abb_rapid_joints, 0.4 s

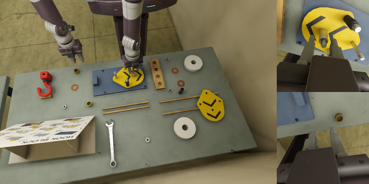R joints 35 18 52 109 4 2 -39, 266 -332 147, -1 1 -100, 0 -100 -1, 32. L joints -41 58 10 105 0 6 53, 338 -49 90, 1 0 -100, 21 -98 0, 35. Torso joints 894. Base. Camera 788 -87 816, -39 6 -92, 15 99 0
T_ROB_R: MoveAbsJ [34.8,17.7,52.2,108.7,3.6,1.8,-38.6], vmax, fine, tool0;
T_ROB_R: g_MoveTo 31.9;
T_ROB_L: MoveAbsJ [-40.6,58.0,10.1,104.9,-0.4,6.5,53.1], vmax, fine, tool0;
T_ROB_L: g_MoveTo 35.1;
Set_torso [894.3];
Set_base [0.0,0.0,0.0];

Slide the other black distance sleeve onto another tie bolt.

T_ROB_R: MoveAbsJ [34.7,17.7,52.2,108.7,3.6,1.8,-38.5], vmax, fine, tool0;
T_ROB_L: MoveAbsJ [-31.5,52.7,10.5,108.9,0.6,7.4,40.6], vmax, fine, tool0;
